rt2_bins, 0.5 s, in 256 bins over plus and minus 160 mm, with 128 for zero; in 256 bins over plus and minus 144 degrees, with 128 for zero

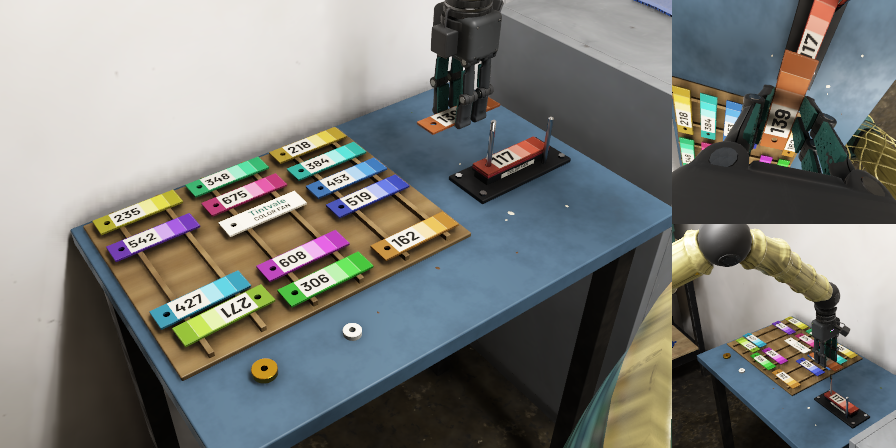R 686 -604 927, 0 1 -100, -98 19 1, 35. Base. Camera 133 187 1500, 55 -53 -64, -71 -70 -3

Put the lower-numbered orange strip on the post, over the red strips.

0 100 61 122 128 128 128 188 128 128 128
